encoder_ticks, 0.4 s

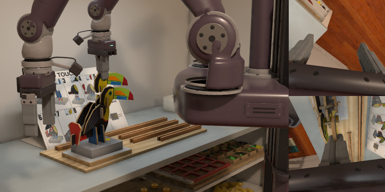R joints 16 13 32 93 -8 41 114, 424 -315 1066, -1 -9 -100, 82 -57 4, 5. L joints -2 26 22 98 0 34 2, 452 174 1017, 0 0 -100, 0 100 0, 94. Torso joints 801. Base. Camera 73 1065 1267, 15 -97 -19, -99 -15 0
2232,2194,2412,3107,1961,2520,3349,5,2023,2346,2294,3168,2045,2432,2076,94,801,0,0,2048

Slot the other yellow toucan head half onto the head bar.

2231,2201,2421,3107,1961,2500,3352,0,2023,2346,2294,3168,2045,2432,2076,94,801,0,0,2048
